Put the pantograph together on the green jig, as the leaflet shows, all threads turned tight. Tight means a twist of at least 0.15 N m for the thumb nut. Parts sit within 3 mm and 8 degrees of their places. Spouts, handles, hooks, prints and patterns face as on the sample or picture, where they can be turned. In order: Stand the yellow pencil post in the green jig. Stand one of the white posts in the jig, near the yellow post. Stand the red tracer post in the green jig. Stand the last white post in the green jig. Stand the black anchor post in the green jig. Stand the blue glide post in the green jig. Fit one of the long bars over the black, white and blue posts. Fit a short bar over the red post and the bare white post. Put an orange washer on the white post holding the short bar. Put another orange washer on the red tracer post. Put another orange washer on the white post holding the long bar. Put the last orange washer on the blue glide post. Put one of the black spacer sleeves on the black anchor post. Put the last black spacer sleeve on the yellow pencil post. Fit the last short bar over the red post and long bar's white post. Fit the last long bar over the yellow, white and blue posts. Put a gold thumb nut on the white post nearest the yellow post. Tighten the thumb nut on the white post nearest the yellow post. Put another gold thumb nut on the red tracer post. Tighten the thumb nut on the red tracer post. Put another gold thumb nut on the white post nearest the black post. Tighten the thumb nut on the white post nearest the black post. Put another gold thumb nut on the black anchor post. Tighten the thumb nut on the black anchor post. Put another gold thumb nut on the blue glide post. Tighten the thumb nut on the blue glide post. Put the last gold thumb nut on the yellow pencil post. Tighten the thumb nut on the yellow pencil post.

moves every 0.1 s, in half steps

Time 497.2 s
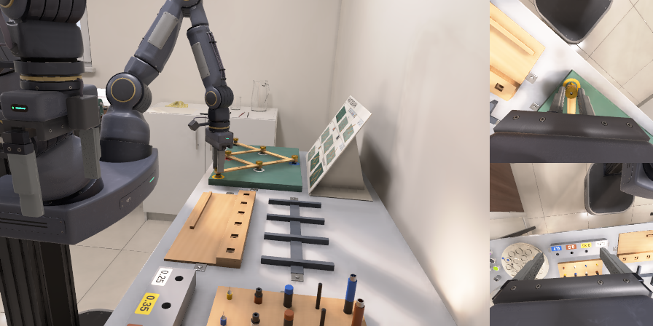C518 R446546353500600500514500599110e385457392 L483596520500600500461500592024e456466540

L500500500500600500500
L500500500500600500500
L500502500500598500500
L500502500500598500500
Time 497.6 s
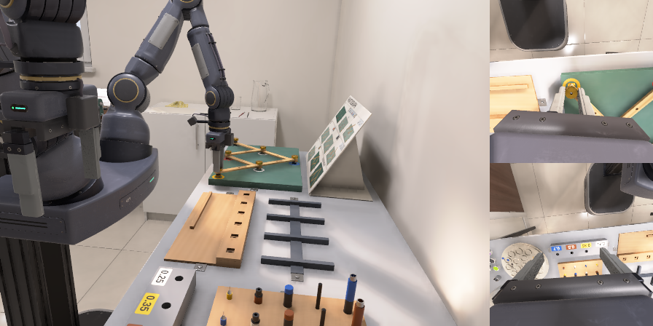C518 R446546353500600500514500599110e385457392 L483596520500600500536500593024e455468544

L500502500500598498500
L500502500500598498500
L500502500500600500500
L500500500500598500500
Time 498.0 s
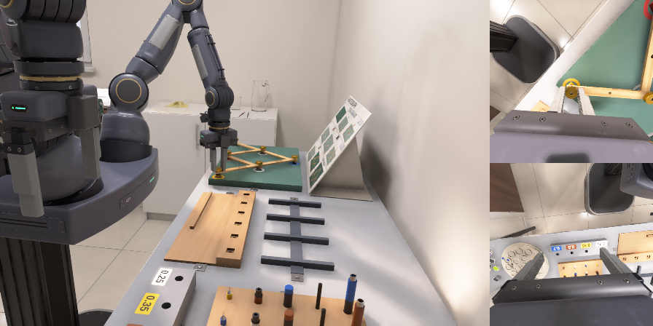C518 R446546353500600500514500599110e385457392 L483596520500600500585500552024e455470548

L500502500500598500500
L498502500500598500500
L498502500500600498500e499514524
L498502500500596498500
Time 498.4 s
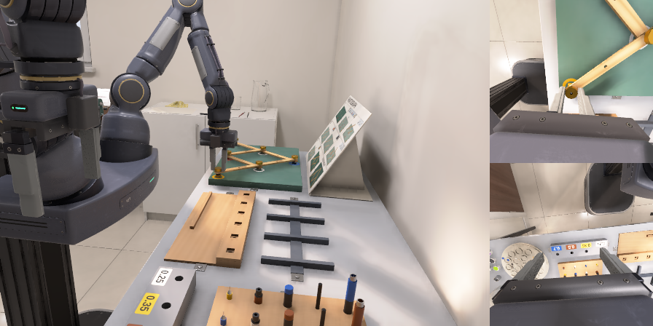C518 R446546353500600500514500599110e385457392 L483596520500600500596500472024e455472553

L498502498500582500500
L498500498500564500500
L500500500500556500500
L500500500498556500500
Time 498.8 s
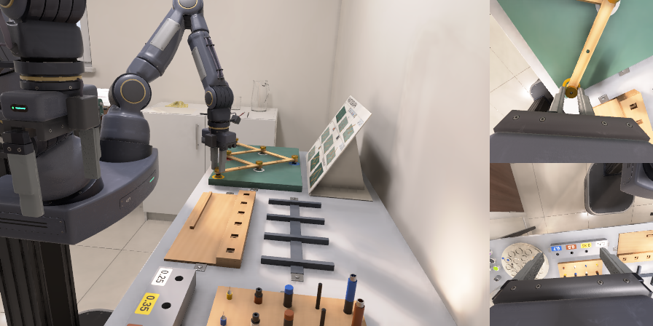C518 R446546353500600500514500599110e385457392 L483596520500600500571500430024e454473556

L500500500498556500500
L500500500500554500500
L500500500500542500500
L500500500500528500500
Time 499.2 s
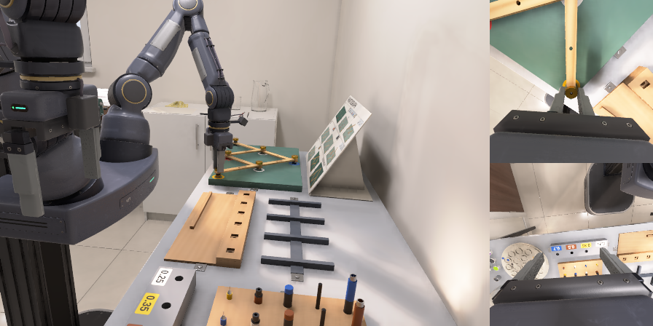C518 R446546353500600500514500599110e385457392 L483596520500600500545500411024e454475558

L498500500500522498500
L498500500500520498500
L498500500500520500500
L498500500500520500500
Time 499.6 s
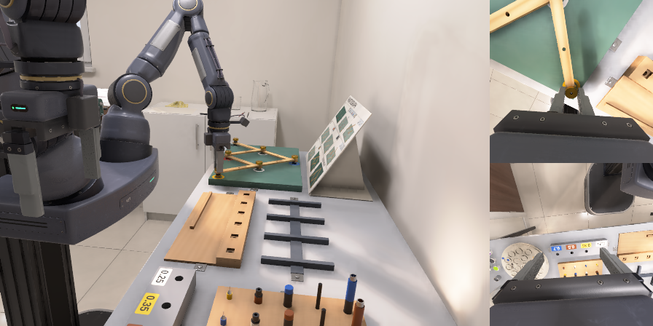C518 R446546353500600500514500599110e385457392 L483596520500600500530500405024e454475558

L498500500500520500500
L498500500500520500500
L500500500500520500500
L498500500500518500500
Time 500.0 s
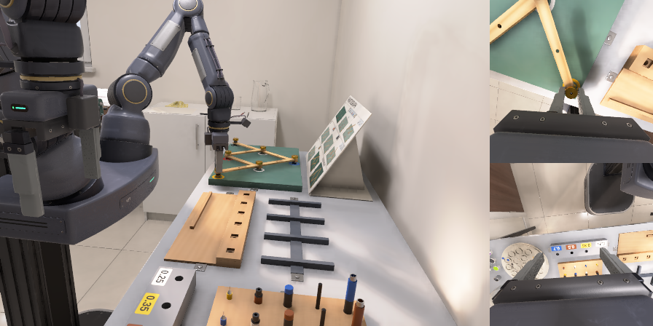C518 R446546353500600500514500599110e385457392 L483596520500600500518500402024e454475559

L498500500500518500500
L498500500500518500500
L498500500500512500500
hold
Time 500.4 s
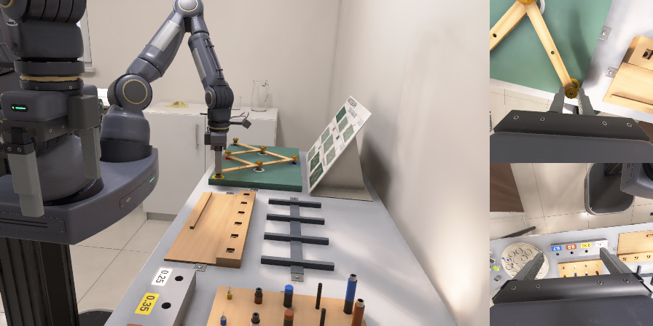C518 R446546353500600500514500599110e385457392 L483596520500600500506500400024e454476559

hold
L500500500500522500500
L500500500500540500500
L498500500498528500500
